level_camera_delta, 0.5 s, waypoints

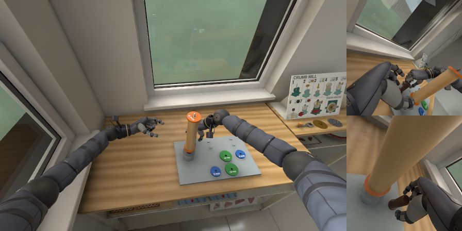R 116 644 480, 0 100 0, -89 0 46, 31, tips 15 14 124, 15 78 125, 6 44 74, -10 40 66, -22 39 59. L -72 535 451, 94 17 -29, -30 1 -95, 43, tips 15 -7 124, 15 -86 125, 6 -44 74, -10 -40 66, -21 -39 60. Base. Camera 726, 0 70 71, 100 0 0

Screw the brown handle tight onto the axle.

R500502500500500500492t499508500i499492500m500500501r500500501l500500500 L500500500500500500499t500500500i500500500m500500499r500500500l500500500 B500500500
